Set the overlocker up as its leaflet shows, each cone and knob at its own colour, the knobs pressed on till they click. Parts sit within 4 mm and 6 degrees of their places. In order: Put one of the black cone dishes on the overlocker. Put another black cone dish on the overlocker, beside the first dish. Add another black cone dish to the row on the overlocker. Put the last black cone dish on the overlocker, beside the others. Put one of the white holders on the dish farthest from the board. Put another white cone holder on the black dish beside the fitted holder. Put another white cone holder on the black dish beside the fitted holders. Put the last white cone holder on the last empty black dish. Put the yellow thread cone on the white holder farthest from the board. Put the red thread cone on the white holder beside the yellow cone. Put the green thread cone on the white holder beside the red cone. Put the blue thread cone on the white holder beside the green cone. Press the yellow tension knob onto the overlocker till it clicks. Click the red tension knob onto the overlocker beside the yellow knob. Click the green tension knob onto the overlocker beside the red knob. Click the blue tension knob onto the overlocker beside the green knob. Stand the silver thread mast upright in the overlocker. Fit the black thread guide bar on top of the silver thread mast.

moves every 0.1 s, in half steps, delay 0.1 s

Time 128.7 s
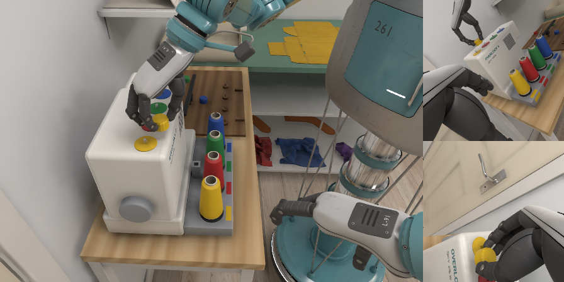C542 R475578352490598516420501440022t516526624i522562626m504563625e527550423 L537592304492596526582521447096t515512623i521394624m504394625e628563284

hold
R496504502
hold
hold
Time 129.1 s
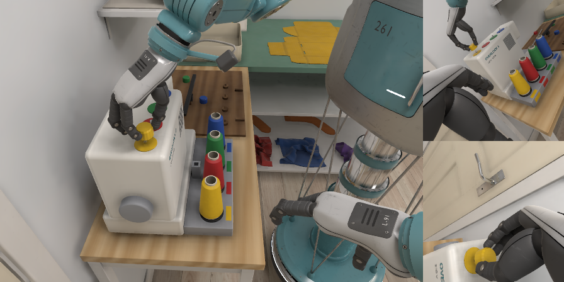C542 R470579349489598515420500440022t516526624i522562626m504563625e527545420 L537592304492596526582521447096t515512623i521394624m504394625e628563284

hold
hold
R498502502
hold
R498500500
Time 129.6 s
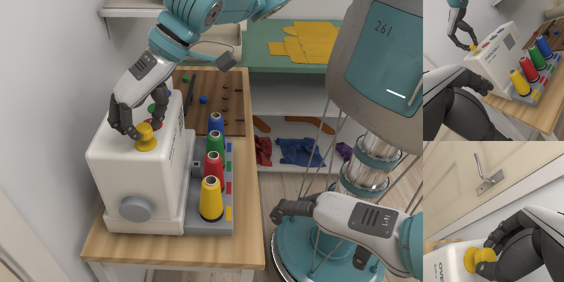C542 R470580349489598515420500440022t516526624i522562626m504563625e527545421 L537592304492596526582521447096t515512623i521394624m504394625e628563284

hold
hold
R500500500500500498500
R500502500
